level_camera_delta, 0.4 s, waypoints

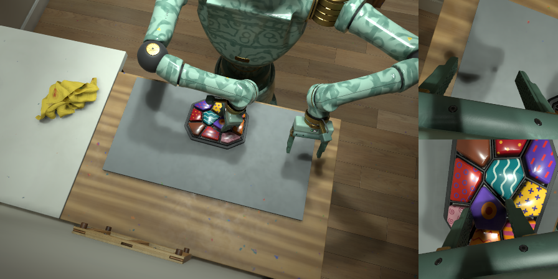R 20 1022 419, -28 96 -4, -15 0 99, 50. L 280 957 284, -9 87 -49, -99 0 17, 88. Base. Camera 1097, -3 95 32, 100 3 0

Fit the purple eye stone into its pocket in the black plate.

R500510500500500500495 B500500500
